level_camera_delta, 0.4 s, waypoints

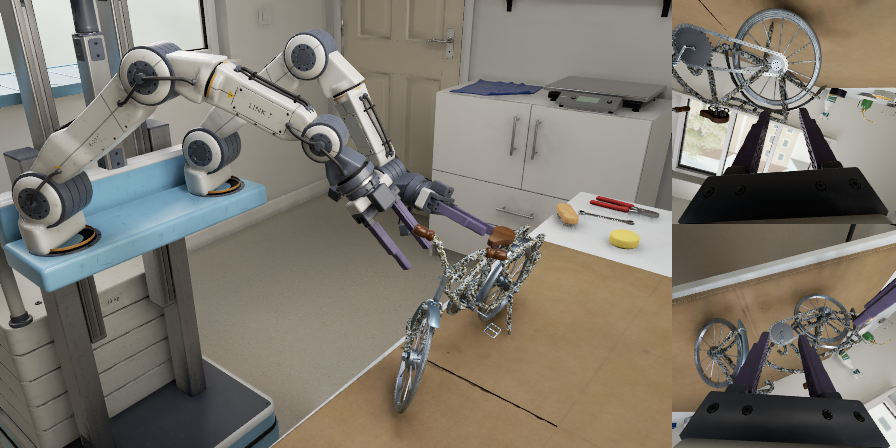R 124 444 851, 60 79 -12, 68 -43 59, 42. L 273 460 969, 71 21 -68, 57 39 72, 44. Camera 623, -1 42 91, 100 2 0

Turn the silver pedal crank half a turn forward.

R514503488499501500500 L542512461500500500488
